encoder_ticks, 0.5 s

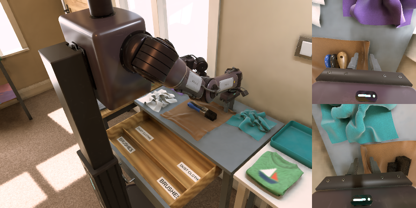R joints 43 -4 -15 33 -26 -73 -51, 616 -104 818, 0 0 -100, -100 0 0, 34. L joints 36 -5 -13 44 -19 -79 -58, 596 88 819, 0 0 -100, 100 0 0, 34. Torso joints 847. Base. Camera -245 -682 1613, 45 67 -59, 78 -61 -10
2537,2005,1883,2420,1749,1214,1464,34,2453,1986,1895,2546,1837,1154,1393,34,847,0,0,2048

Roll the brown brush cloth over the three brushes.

2542,2005,1879,2404,1756,1226,1459,34,2454,1986,1893,2537,1839,1163,1392,34,847,0,0,2048
